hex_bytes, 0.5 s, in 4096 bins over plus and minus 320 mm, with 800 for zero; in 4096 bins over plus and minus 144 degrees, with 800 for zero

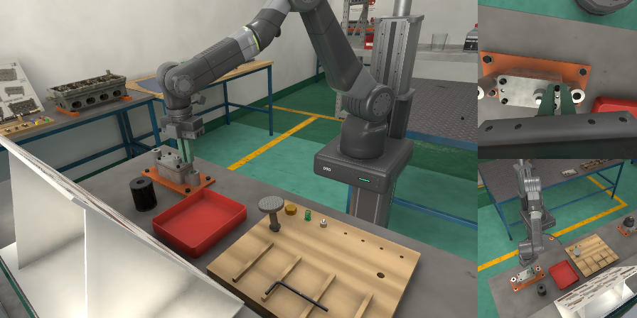R -173 390 773, 1 100 -1, 88 -1 -47, 9. Base. Camera 465, -3 46 89, 100 7 0

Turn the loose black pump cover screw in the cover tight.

8027FF8017FF801910EC2800800800
